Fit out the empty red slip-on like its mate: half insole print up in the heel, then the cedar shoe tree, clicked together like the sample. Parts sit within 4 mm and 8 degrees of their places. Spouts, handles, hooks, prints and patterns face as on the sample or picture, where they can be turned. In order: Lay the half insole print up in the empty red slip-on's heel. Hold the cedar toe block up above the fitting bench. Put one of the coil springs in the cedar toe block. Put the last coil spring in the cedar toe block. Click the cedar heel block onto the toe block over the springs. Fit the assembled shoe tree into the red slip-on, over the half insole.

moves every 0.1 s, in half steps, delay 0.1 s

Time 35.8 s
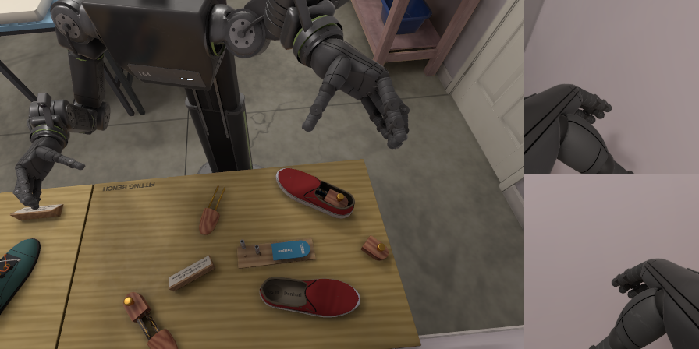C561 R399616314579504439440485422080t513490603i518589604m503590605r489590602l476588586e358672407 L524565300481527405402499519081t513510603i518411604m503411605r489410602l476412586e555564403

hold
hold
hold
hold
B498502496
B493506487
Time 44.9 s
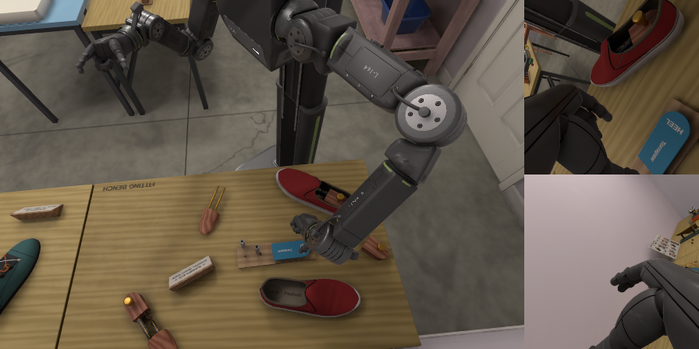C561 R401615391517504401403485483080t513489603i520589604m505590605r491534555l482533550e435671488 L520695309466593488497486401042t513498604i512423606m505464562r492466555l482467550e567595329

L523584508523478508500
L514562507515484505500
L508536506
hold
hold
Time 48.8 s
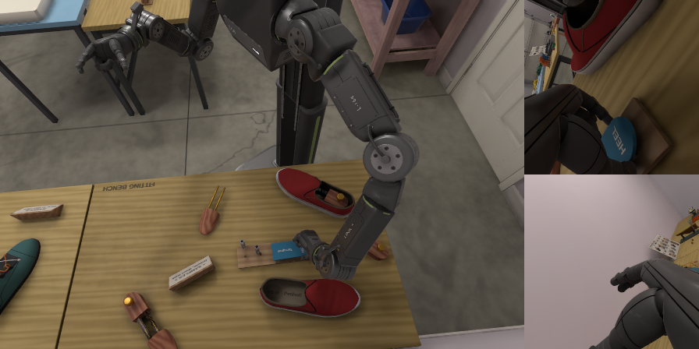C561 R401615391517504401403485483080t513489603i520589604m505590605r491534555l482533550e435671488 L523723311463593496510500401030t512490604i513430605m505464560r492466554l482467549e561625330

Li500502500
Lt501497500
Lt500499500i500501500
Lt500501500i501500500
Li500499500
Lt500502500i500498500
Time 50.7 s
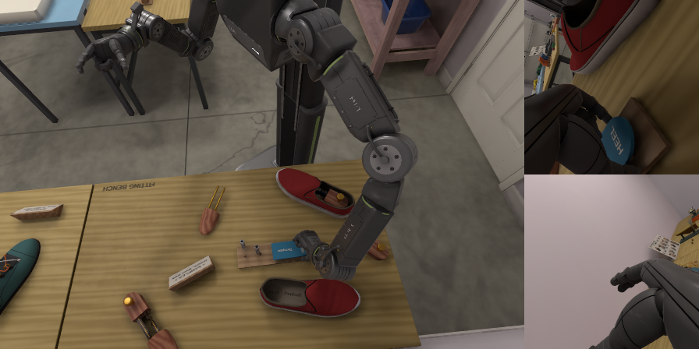C561 R401615391517504401403485483080t513489603i520589604m505590605r491534555l482533550e435671488 L523724311463593496510500401034t512493604i512429605m505464562r492466555l482467550e561626330

Lt501500500i500501500
Lt501498500i501502500m500500499r500500499l500500499
Lt500498500i501503500
Lm500500498l500500498
Lt499497500r500500499
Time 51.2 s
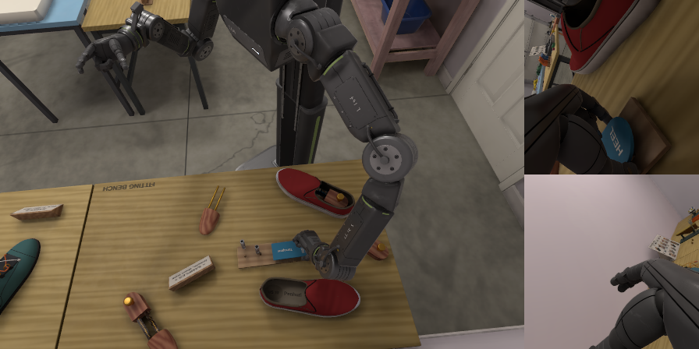C561 R401615391517504401403485483080t513489603i520589604m505590605r491534555l482533550e435671488 L523724311463593496510500401031t513491604i513431605m505464562r492466555l482467550e561626330

Lt500497500i500502500
hold
hold
R502504501500496504500 L499482502
R503510499502492510500t500503501i500495501m500497500 L499462502
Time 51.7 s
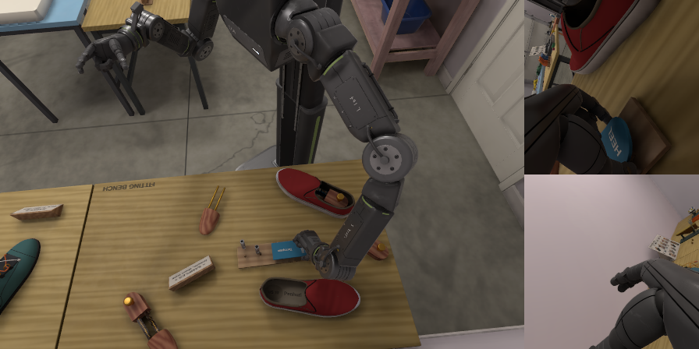C561 R401615391517504401403485483080t513489603i520589604m505590605r491534555l482533550e435671488 L523724311463593496510500401030t512491604i513432605m505464560r492466554l482467548e561626330

R505520494505486518500t500508501i500492501m500492500 L499430502499498502500
R507528490508480526500t500510501m500495500 L499404502500494500500
R509534485509476533500t500505500i500495500m500495500 L496394498502484501500
R510538483510472536500i500499500m500499500 L492398494506472501500
R511542481509470537500t500511501i500494501m500493500r500500499l500500499 L487416490508460502500
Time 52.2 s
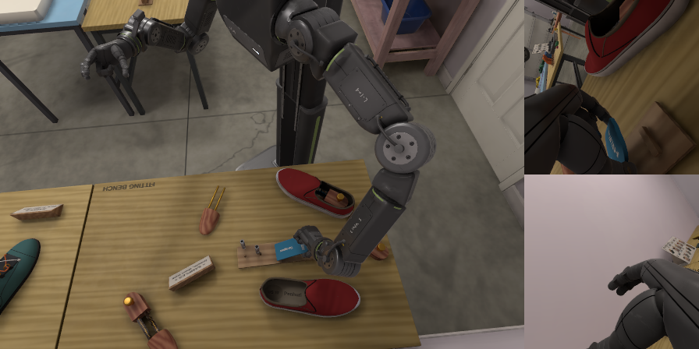C561 R403619389525510404407474473070t513499605i520580605m505583605r491534555l482533550e429668495 L523711310463593495513500401030t512490604i513432605m505464560r492466554l482467548e565613329

R511542481511468538500t500501500i500499500m500498500r501500500l501500500 L485432489508454502500
R511544481511468538500t500507500i500497500m500497500r500500499 L484448486508450502500
R510544483511470538500t500496499i500502499m500501500r500500501 L484458488509450500500
R510544483510470540500 L484466486508450502500
R511542481510470540500 L484470486508450502500
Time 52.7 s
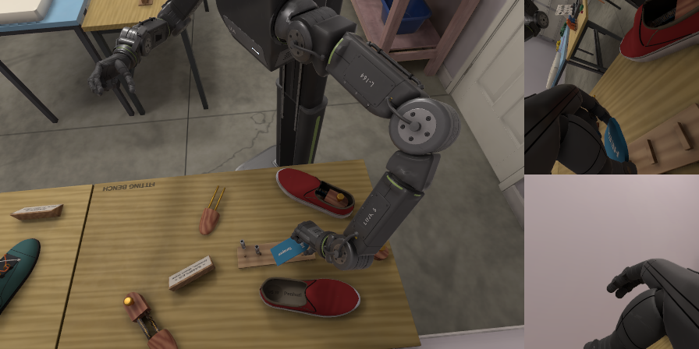C561 R406628384540525412425454453061t513504605i520577605m505579605r492534555l483533550e414654504 L520698307465593489542505409030t512490604i513432605m505464560r492466554l482467548e567600329

R509542480512470541500t500498500 L486472487508450502500
R509542480513470539500 L484472486508450502500
R509544482513470539500 L484474486509448500500
R510544483513470539500 L484476486509448500500
R510544483512470541500 L484478486509448500500
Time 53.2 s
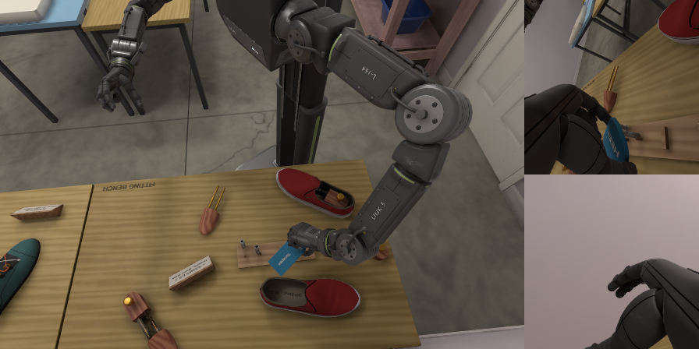C561 R408637380548543423450441436067t513500604i520579605m505580605r492534556l483533550e398632502 L517692304470594483570510429030t512490604i513432605m505464560r492466554l482467548e568593330

R513542482512468541500 L484478488508450502500
R514542480512468541500 L484480486508450502500
R516544481513468539500 L484482486506450501500
R516544481513468539500 L483482485506450501500
R516544481512468541500 L484484486507448499500
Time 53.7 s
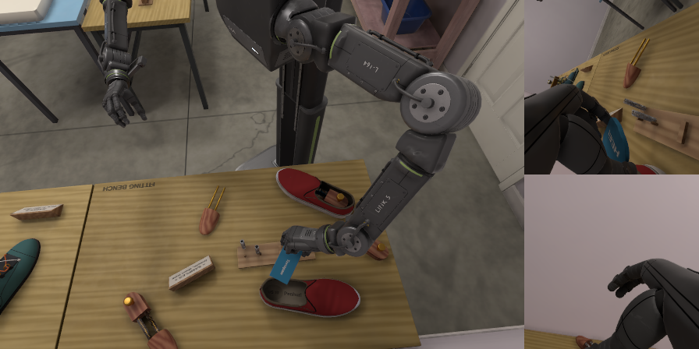C561 R411647376549561437482437425067t513500604i520579605m505580605r492534556l483533550e390614491 L514689300476595479590513458030t512490604i513432605m505464560r492466554l482467548e569589331

R516544479512470541500 L484484486509448500500
R516544479512470541500 L484486486509448500500
R517544477512470541500 L484486486508450502500
R517544477512470541500 L483488485506450501500
R517546477512470541500 L483490485506450501500
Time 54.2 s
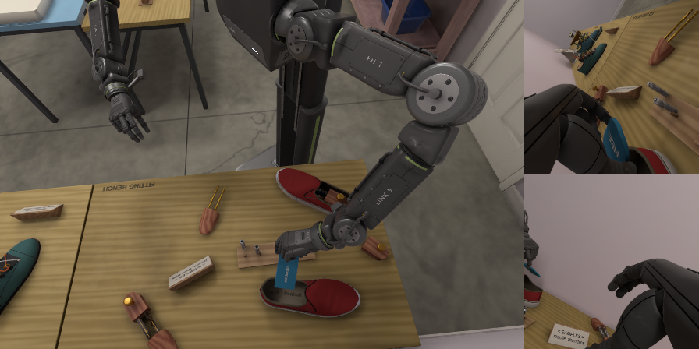C561 R413656372542577452515442420067t513500604i520579605m505580605r492534556l483533550e388603477 L510686297485596478599514492030t512490604i513432605m505464560r492466554l482467548e571587333

R517548477512470541500 L484490486506450501500
R516546479511470538500 L486492487508452502500
R516542479510474536500 L487492490509456500500
R518542480509474533500 L485494491509458500500e542566529
R519544478510474536500 L481492489507458499500
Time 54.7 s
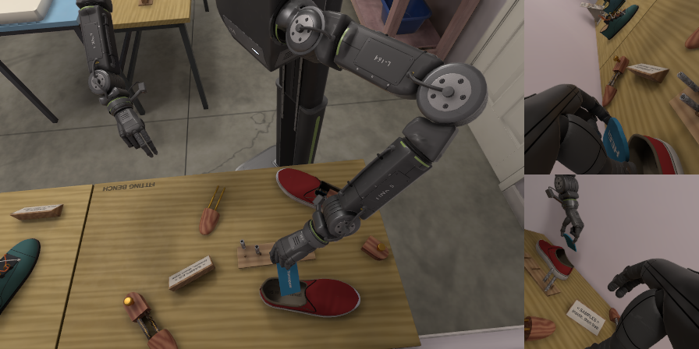C561 R416666367528590465545456422067t513500604i520579605m505580605r492534556l483533550e390597461 L508685293492597479595514526030t512490604i513432605m505464560r492466554l482467548e577592337

R520550476509472537500 L478490485506454501500
R521554474511470538500 L478488481506450501500
R524556473510468540500 L478486481506448501500
R524560473510470540500e542502420 L480486482506448501500
R523560475511470538500e543514423 L480486482506448501500
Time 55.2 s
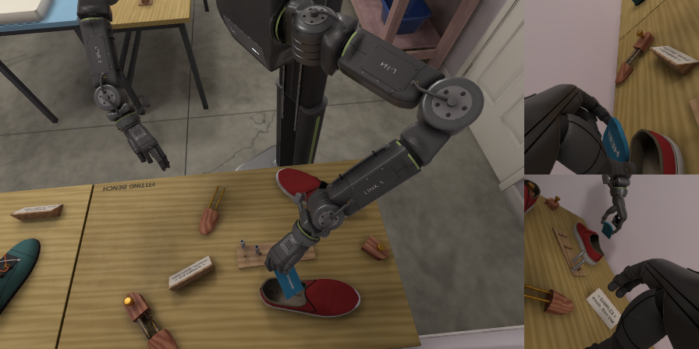C561 R419676362511596476568475431067t513500604i520579605m505580605r492534556l483533550e396594446 L505684290498599483583511555030t512490604i513432605m505464560r492466554l482467548e581603340

R522560477510472536500e543518432 L480486482506450501500
R517556482508476530500e540522439 L481486480506450501500
R513548486506482525500e531526453 L479486479506450501500
R511536492 L479486479507448499500
R506520496502494510500 L479488479509448500500
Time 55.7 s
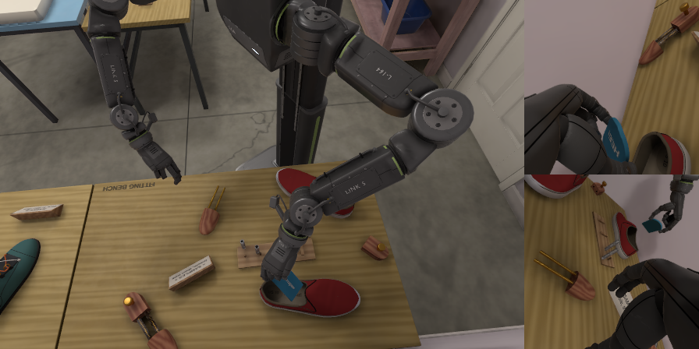C561 R423688358492598482583496444067t513500604i520579605m505580605r492534556l483533550e403597433 L501682286503599488559508580030t512490604i513432605m505464560r492466554l482467548e576605336

R504508502500498504500 L478492481509448500500
R501502503 L481498480507450499500
L481510480506452501500
L483526481506454501500
L484540486504462500500
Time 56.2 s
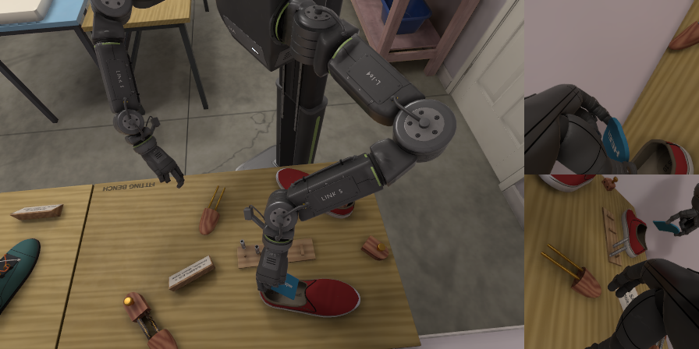C561 R423691357489598483584500446067t513500604i520579605m505580605r492534556l483533550e405599431 L497681282506600496528503596030t512490604i513432605m505464560r492466554l482467548e566604328

L490544493503474499500
L495538497
L499524502500494500500
hold
hold
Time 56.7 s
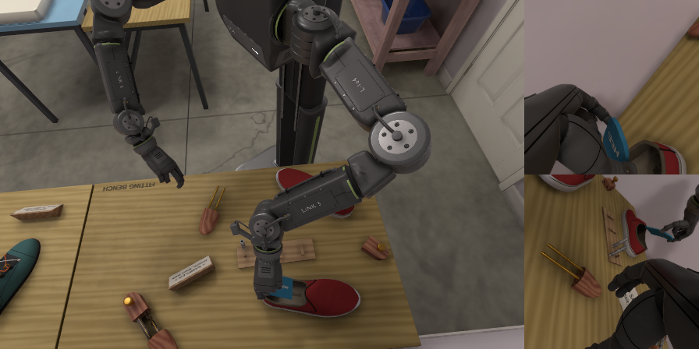C561 R423691357489598483584500446067t513500604i520579605m505580605r492534556l483533550e405599431 L495689279506600499510500599030t512490604i513432605m505464560r492466554l482467548e557605323

L499498502500500500500
hold
hold
hold
hold
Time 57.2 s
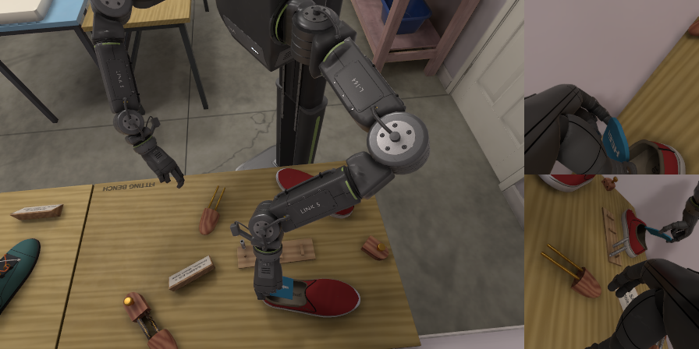C561 R423691357489598483584500446067t513500604i520579605m505580605r492534556l483533550e405599431 L495689279506600499510500599030t512490604i513432605m505464560r492466554l482467548e556605323

R500498504
R501498507
hold
hold
hold
